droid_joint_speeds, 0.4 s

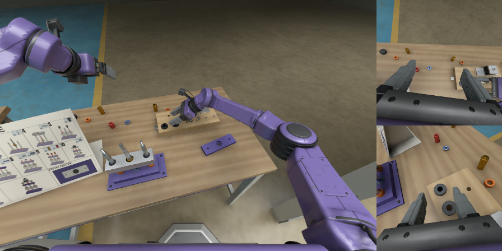R joints 81 15 87 58 115 58 -79, 618 76 109, 3 78 -63, 100 -4 -1, 56. L joints 161 59 38 111 71 70 31, 574 310 371, 71 5 -71, 7 -100 0, 94. Torso joints 684. Base. Head 0 50. Camera 128 0 636, 64 0 -77, 0 -100 0

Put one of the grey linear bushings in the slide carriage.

[-0.05, -0.05, 0.01, -0.12, 0.00, 0.02, -0.07, 0.41, 0.00, 0.00, 0.00, 0.00, 0.00, 0.00, 0.00, 0.00, 0.000, 0.000, 0.000, 0.000, 0.00, 0.00]
